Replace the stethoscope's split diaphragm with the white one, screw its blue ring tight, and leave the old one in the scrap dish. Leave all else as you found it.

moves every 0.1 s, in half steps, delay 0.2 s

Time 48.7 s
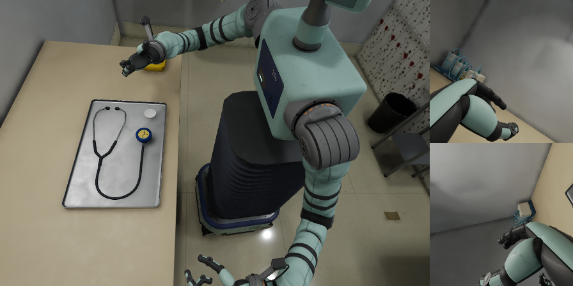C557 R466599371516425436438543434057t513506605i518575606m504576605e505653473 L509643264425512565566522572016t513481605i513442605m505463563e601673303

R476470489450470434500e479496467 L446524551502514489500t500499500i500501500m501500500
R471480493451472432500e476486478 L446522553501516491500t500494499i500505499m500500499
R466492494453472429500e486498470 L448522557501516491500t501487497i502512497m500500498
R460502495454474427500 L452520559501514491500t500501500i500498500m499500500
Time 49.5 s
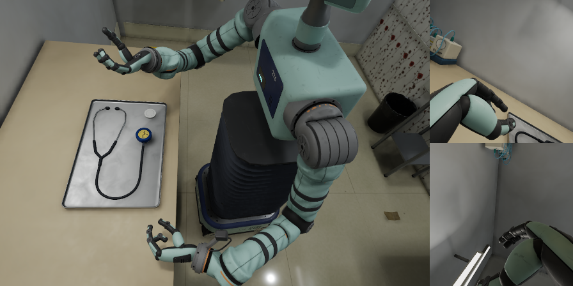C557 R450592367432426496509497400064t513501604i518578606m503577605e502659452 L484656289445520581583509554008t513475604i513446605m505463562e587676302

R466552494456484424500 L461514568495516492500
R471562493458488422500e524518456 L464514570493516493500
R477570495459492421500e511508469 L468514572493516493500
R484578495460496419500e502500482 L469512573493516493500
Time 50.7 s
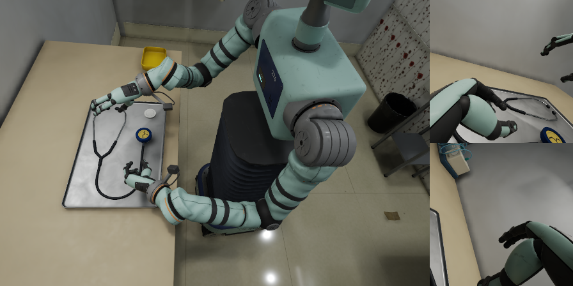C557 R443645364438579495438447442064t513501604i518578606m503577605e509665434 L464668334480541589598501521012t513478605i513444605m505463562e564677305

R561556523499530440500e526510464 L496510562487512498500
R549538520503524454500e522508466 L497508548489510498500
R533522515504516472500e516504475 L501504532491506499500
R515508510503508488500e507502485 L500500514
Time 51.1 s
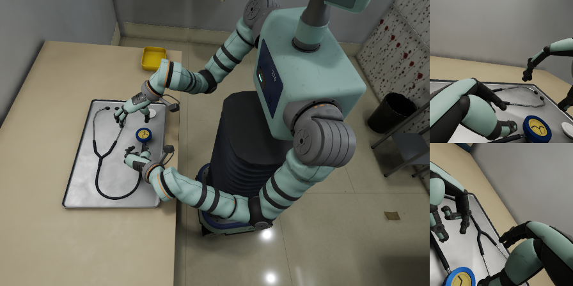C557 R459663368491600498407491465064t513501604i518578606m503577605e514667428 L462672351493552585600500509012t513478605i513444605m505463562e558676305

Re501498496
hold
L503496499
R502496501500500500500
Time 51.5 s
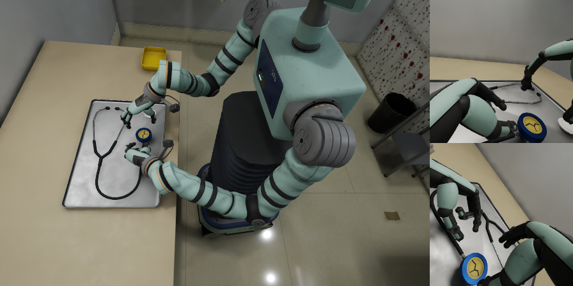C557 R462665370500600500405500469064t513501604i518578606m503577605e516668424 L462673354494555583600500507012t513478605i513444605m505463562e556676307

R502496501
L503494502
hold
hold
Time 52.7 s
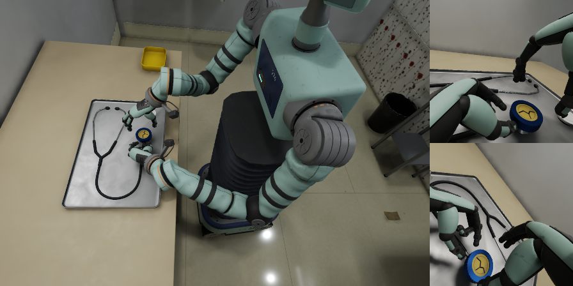C557 R462670370500600500403500477064t513501604i518578606m503577605e515669428 L462682360495555584600500506012t513478605i513444605m505463562e557676306

hold
L502500501
hold
hold
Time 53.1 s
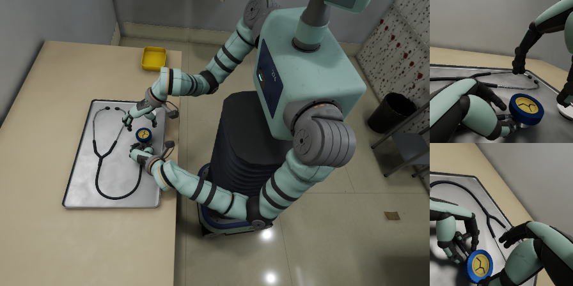C557 R462670370500600500403500477064t513501604i518578606m503577605e515668428 L462686362495555584600500506012t513478605i513444605m505463562e557676306

hold
hold
R503496502
R503494502
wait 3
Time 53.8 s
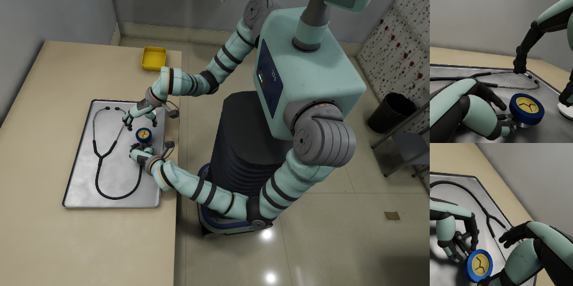C557 R462669370500600500403500477064t513501604i518578606m503577605e516669428 L462686361495555584600500506012t513478605i513444605m505463562e557676306

R502512501e490498520 Lt500494500i500505500
R502528501e479494539 L499498502
R499532502e476490544 Lt500494500i500505500
R499530502e475488541 Lt500495500i500505500
R502526501e481490533 Lt500495500i501505500
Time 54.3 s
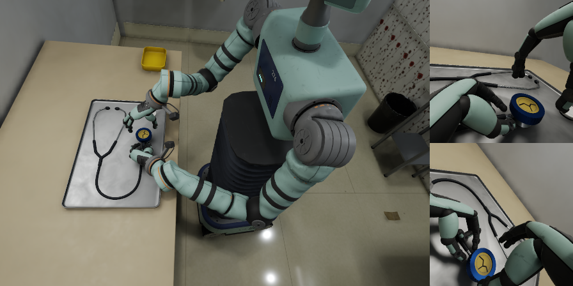C557 R462673370500600501403500477064t513501604i518578606m503577605e514668431 L462686361495555584600500506007t513474605i513447605m505463562e557676306

R502522501e486492525 Lt500495500i501506500
R502514501e492496516 Lt500494500i501506500
R502510501 Lt500494500i500504500
R502504501 Lt502482493i503518493m500500499
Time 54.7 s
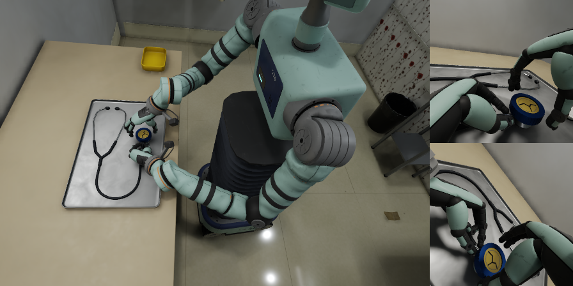C557 R462679370500600500403500477064t513501604i518578606m503577605e510666439 L462686362495555584600500506000t513470605i513452606m505463562e557676306

R502500501 Lt504465482i507534481m500500497
Lt507456470i511543468
Lm500500497
Rt500504500i500499500m500497500 Lt507458471m500500497
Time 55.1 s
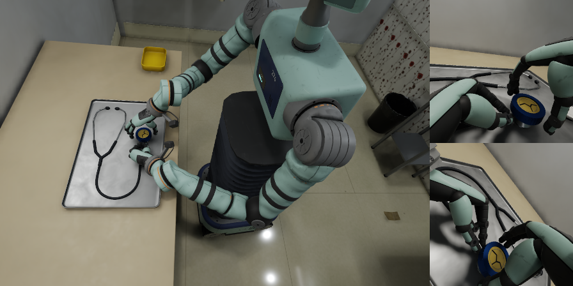C557 R462681370500600500403500477064t513501604i518578606m503577605e509666440 L462686361495555584600500506000t513467605i513454606m505463562e557676306

R501496503t500509500i500494500m500492500
R501496503500498500500t500512500i500490500m500488500 Lm500500497
R501496503500494500500t500505500i500490500m500495500
R502496501500488500500t500499500i500496500m500498500
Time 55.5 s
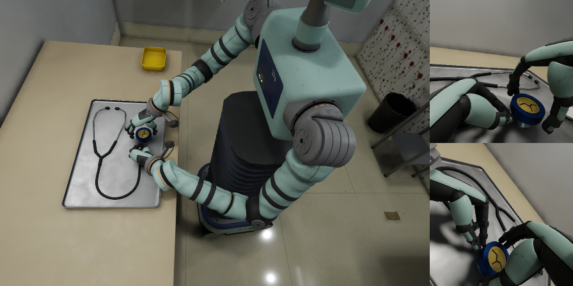C557 R462681370500600500403500477062t513503604i518577606m504576605e509666440 L462686361495555584600500506000t512465605i513454606m505463558e557676306

R502496501500466500500t501516499i500494500m500495499 Lm500500498
R502496501500436500500t502533492i499484497m500489497
R502498501500408500500t503544484i499474494m500484496
R502498504498390499500t503541485 Lm500499498
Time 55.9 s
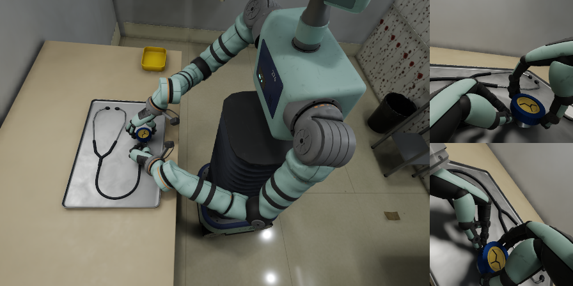C557 R462681370500600500405500469050t513508604i518570606m503570606e507664444 L462686361495555584600500506000t512465605i514454606m505463555e557676306

R502498504498384499500t503542484i500472493m501481495 L502496501500502500500
R501498503498382499500t502538486i500474494m502482495e460450517
R499496502499382497500t500533490i500479496m502485497
R500496500499382497500t499525494i499484498m501488498e458462458
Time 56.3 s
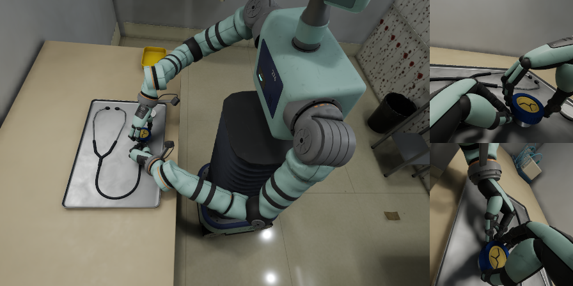C557 R462681371500600501458501409044t514512605i518569606m502569605e498653458 L462686362495555584600500506000t512465605i513454606m505462553e557676305

R502496501498382499500t498518497i499489499m501491499
R502496501500380500500t499513498i499493499m500492499
R500496500500380500500t499510498i500495499m501493499
R501496498500382500500t500512499m501492499
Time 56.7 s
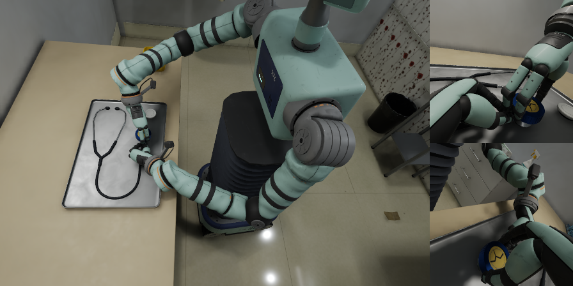C557 R462681371500600500544500410046t512511605i518569606m503570605e489645450 L462686362495555584600500506000t512465605i514454606m505462552e557676305

R503496499502382501500t501519497i499490499m501490498
R502496501502390501500t502530493i499483498m500487497
R502496501502432501500t504540487i499477496m500484496
R502496501502476501500
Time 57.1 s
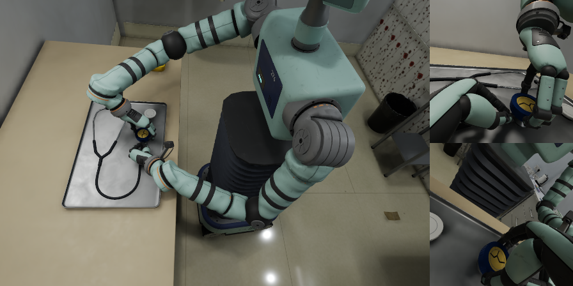C557 R462681371500600499595500468047t512510604i518569605m504569605e483633430 L462686361495555584600500506000t512465605i513454606m505462552e557676305

Rm501484496
Rt502535489i499479496
Rt501530492i499482497m501487497
Rt501524495i499487498m501489498 L502498501
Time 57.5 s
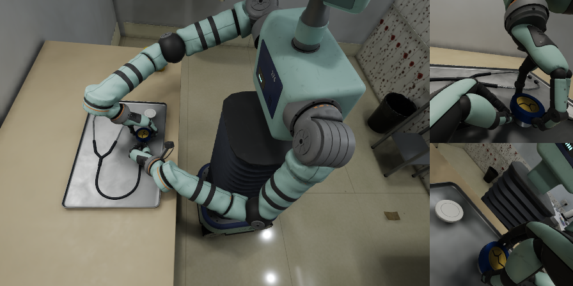C557 R461681371500600500600500509045t513511604i518568605m503569605e482630422 L462686361495555584600500505000t512465605i513454606m505462552e557676305

Rt500513498i500493499m500494499
R503496502500502500500t500501500i500499500m500499500
R503496502500504500500t500499500i500501500m500501500
R502496501500504500500t500499500i500502500m500502500
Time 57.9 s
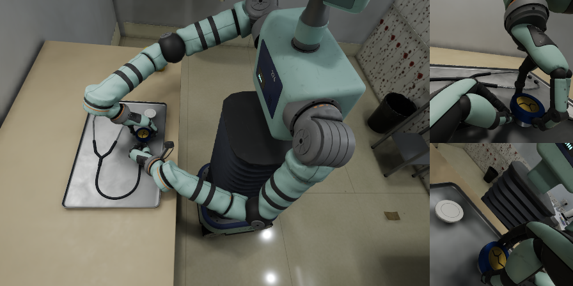C557 R461681371500600500600500509046t513511605i518569605m503569605e482630422 L462686361495555584600500505000t512465605i513454606m505462552e557676305

R502496501500520500500t500499500i500502500m500502500
R503498502500550500500t500498500i500502500m500502500
R503498502500580500500t500493500i500507500m500507500
R503498502500602500500t500495500i500505500m500505500e518548583
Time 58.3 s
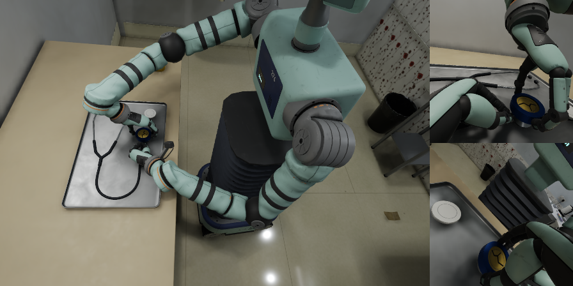C557 R461681371500600500600500501051t512508604i518571605m503572606e482630424 L462686361495555584600500505000t512465605i513454606m505462552e557676305

R503498502499614502500t500498500i500502500m500501500
R503496502499618502500i500498500
R502498501497618501500
R503498499497618501500m500499500e542544571
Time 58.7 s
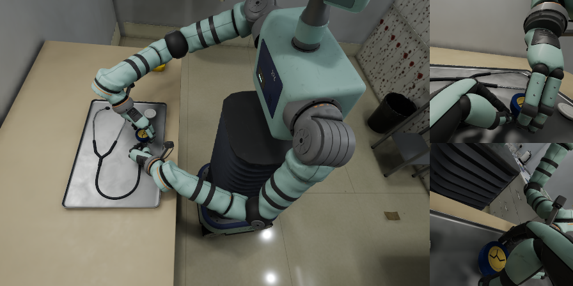C557 R462681371499600501576501435061t512503605i518576605m503576606e485639441 L462686361496555584600500505000t512465605i513454606m505462552e557676305

R503498499497616501500
R503498499497616501500e538538530
R501498498498618499500i499500500
R502498497500618500500e533546471
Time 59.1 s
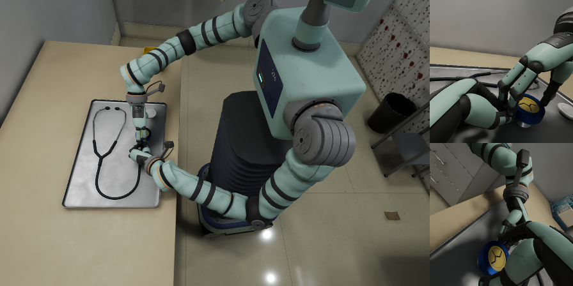C557 R462681371500600501497501400057t512504605i518574605m504574605e493648457 L462686361496555584600500505000t512465605i513453606m505462552e557676305

R501498498502618501500t500501500
R501498498501618503500
R501496498501592503500
R502496501502546501500
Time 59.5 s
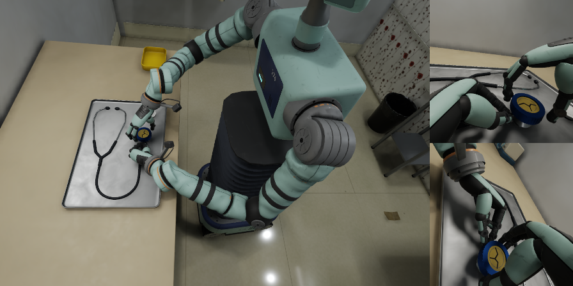C557 R462681371501600500428501431057t512504605i517574605m503574606e501658453 L462686362496555584600500505000t512465605i513453606m505462552e557676305

R502498501
hold
hold
R502500501502498501500t500505500i500496500m500495500
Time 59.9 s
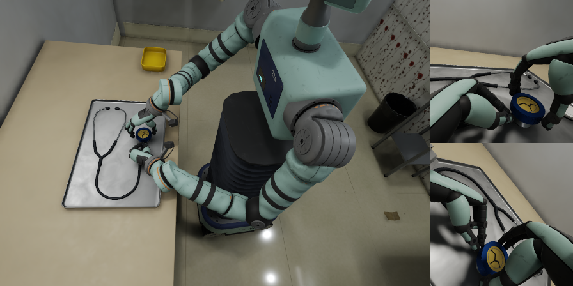C557 R462681370500600499403500478057t512505605i517574605m503574606e506664442 L462686361496555584600500505000t512465605i513453606m505462552e557676305

R502500501502496501500
R502498501500494500500i500496500m500495500
R502496501500488500500t500499500i500495500m500496500
R502498501500464500500t501515499i500491499m500495499
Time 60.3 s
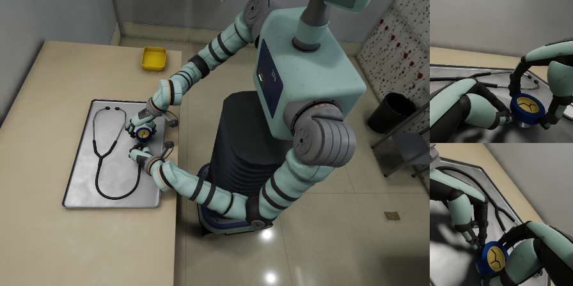C557 R462681370500600500403500476051t513507605i517571605m503571606e506663443 L462686361496555584600500505000t512465605i513453606m505462552e557676305

R503498502500436500500t502532493i500480497m500490498
R503498502500410500500t504545485i500472493m501486496
R503498502501392498500t503540486i500474493m501487496
R503498502499384497500t503537488i499474494m501486496e464448541
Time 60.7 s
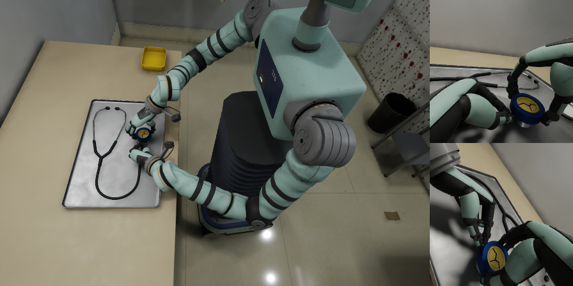C557 R462681370500600500413500451046t513510605i517569605m503568605e502659450 L462686361496555584600500505000t512465605i513453606m505462552e557676305

R502498501498382499500t503531492i499478496m500488498
R501498503498380499500t502523495i499484497m500491498e465460484
R501498503499380497500t502516498i499488499m500493499
R502498501499382497500t501512498i499491499m500495499
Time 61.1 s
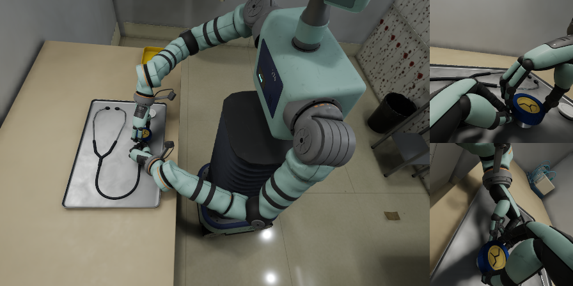C557 R462681371499600501479501402045t512511605i518569605m503568605e494648459 L462686362496555584600500505000t512465605i513453606m505462552e557676305

R502496501500382500500t501508499i500492499m501495499
R502496501500382500500t500507500i500494500m501496500
R502496501500382500500t501510499i500491499m501495499
R502496501502382501500t501517498i500487499m500493499
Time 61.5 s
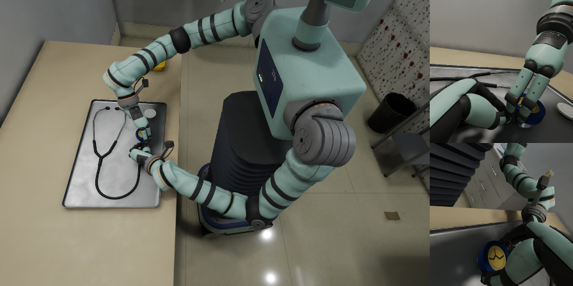C557 R462681371500600500554500416046t513510604i517570605m503568605e486639447 L462686362496555584600500505000t513465605i514453606m505462552e557676306

R502496501502390501500t502527495i500482497m500490498
R501496503502432501500t503530494i500481497m501489498
R501496503t503529494m501490498
Rt503527494i500483497m501491498
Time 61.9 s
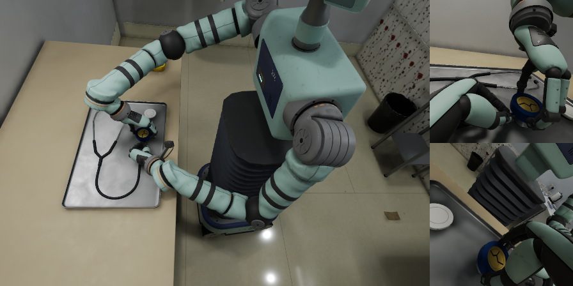C557 R462681371501600499600499499046t512509605i517568605m503567605e482630425 L462686362495555584600500505000t513465605i514453606m505462552e557676306

Rt502524495i499484498
Rt502517498i499489499m500494499
Rt501506500i500496500m500498500
Rt500499500i501500500m500501500
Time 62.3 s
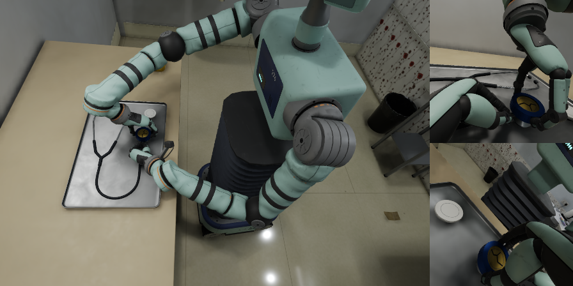C557 R462681371500600500600500509046t512510605i518568605m503568605e482628422 L462686362495555584600500505000t513465605i514453606m505462552e557676306

R503498502500506500500t500499500i500501500
R503498502500512500500t500499500i500502500m500502500
R501498503500536500500t501498500i500502500m500502500
R502496501500564500500t501496500i500505500m500505500
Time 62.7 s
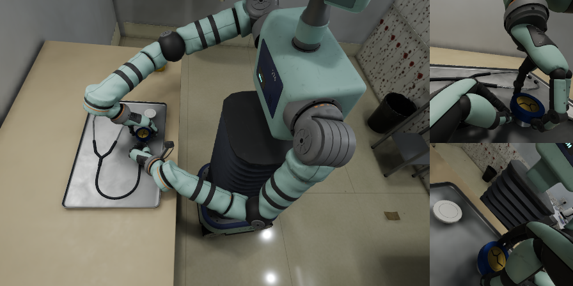C557 R462681371500600500600500506050t512507605i518570605m503569605e482629423 L462686362495555584600500506000t513465605i514453606m505462552e557676306

R503496502500590500500i500504500m501505500e508542579
R503498502499610502500t500498500i500502500
R503498502499618502500m500501500
R502496501497618501500
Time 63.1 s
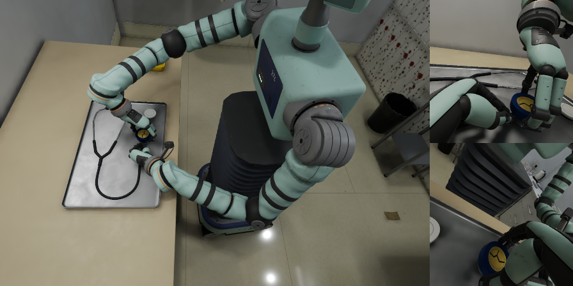C557 R462681371500600501589501454058t512504605i518575605m503574606e483634434 L462686361495555584600500505000t513465605i514453606m505462552e557676305

R502498501498618499500t500501500
R503498499498618499500e540534564
R504498498497618501500
R501498498499618502500e533536519
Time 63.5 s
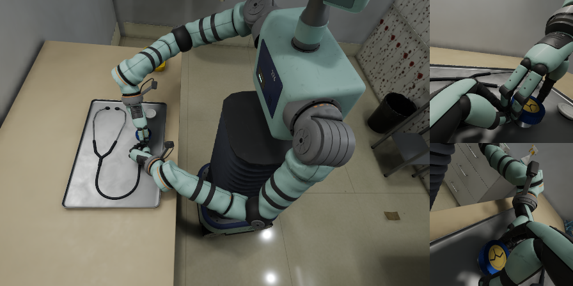C557 R462681371500600501530501405058t512504605i518574605m503574605e488642454 L462686361496555584600500505000t512465605i513453606m505462552e557676305

R502498497499618502500
R501496498499618502500
R501498498499618502500e535556432
R501498498502610501500
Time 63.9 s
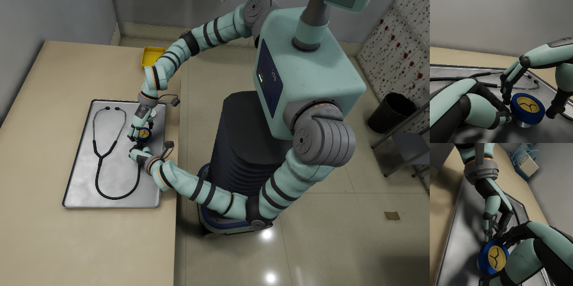C557 R462681371501600500445501417057t512505605i518573606m503574606e496650459 L462686362496555584600500505000t512465605i513453606m505462552e557676305

R503496499502570501500
R503496499
R502498501502504501500
hold
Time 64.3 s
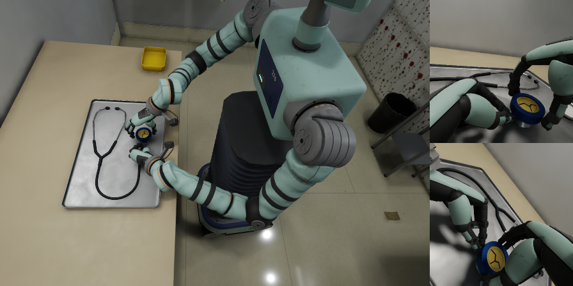C557 R462681370501600499403500477057t512505605i518574605m503574606e503661445 L462686361496555584600500505000t512465605i513453606m505462552e557676305

hold
R503496499502498501500t500502500i500498500m500497500
R504496501502496501500t500504500i500496500m500495500
R503498502500494500500i500496500
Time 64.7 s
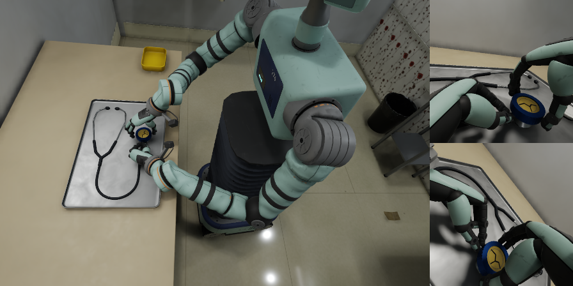C557 R462681370500600500403500477057t512505605i518574605m503574606e503661444 L462686361496555584600500505000t512465605i513453606m505462552e557676305

R502498501500488500500t500504500i500496500m500495500 Li510543468
R502496501500464500500t500504500i500495500m500496500
R503496499500438500500t500507500
R503498502500410500500t501524496i500485498m501492498
